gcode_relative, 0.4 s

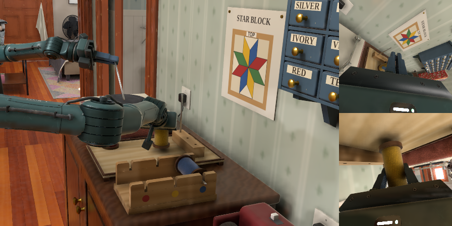R 626 48 90, 43 73 -53, -87 50 -2, 44. L 519 230 283, 89 -42 -15, -20 -69 70, 5. Base. Camera 175 -1074 500, 37 88 -28, 92 -38 4

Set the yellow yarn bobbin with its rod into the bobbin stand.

T1 G91 G1 X-3.0 Y-5.8 Z42.2 A-13.0 B2.1 C1.9 S34.1
T2 G91 G1 X0.0 Y0.0 Z0.0 A0.0 B0.0 C0.0 S0.0
